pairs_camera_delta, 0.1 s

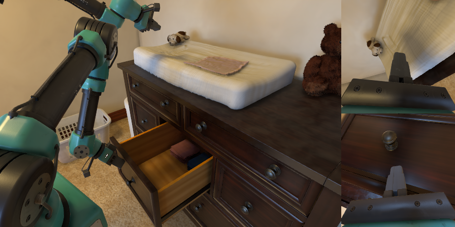R -214 213 857, 69 57 45, -54 -2 84, 0. L -68 -405 944, 66 19 72, -22 97 -6, 0. Camera 805, -5 -85 -52

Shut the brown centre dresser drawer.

R: position x=+40 y=-15 z=+20 rotation rx=+2.7 ry=+0.6 rz=-2.2 grip=+1 | L: position x=+0 y=+0 z=+0 grip=+1
